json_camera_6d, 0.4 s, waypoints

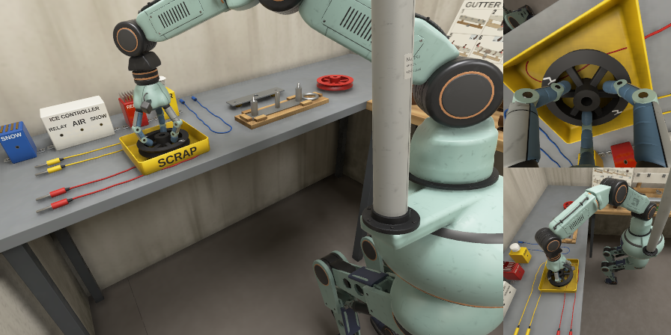R -244 -84 800, 7 85 53, -93 -13 33, 56, tips 0 -36 146, 31 18 146, -32 18 146. Base. Camera 1180, -8 -84 -53
{"arm": {"position": [-0.244, -0.084, 0.800], "rotation": [-0.349, 0.517, -0.782, -0.934, -0.126, 0.334], "gripper": 0.056, "thumb": [0.000, -0.036, 0.146], "index": [0.031, 0.018, 0.146], "middle": [-0.032, 0.018, 0.146]}, "base": [0.000, 0.000, 0.000]}

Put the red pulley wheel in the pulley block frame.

{"arm": {"position": [-0.245, -0.108, 0.786], "rotation": [-0.365, 0.514, -0.776, -0.928, -0.140, 0.344], "gripper": 0.060, "thumb": [0.000, -0.038, 0.147], "index": [0.033, 0.019, 0.147], "middle": [-0.033, 0.019, 0.147]}, "base": [0.000, 0.000, 0.000]}
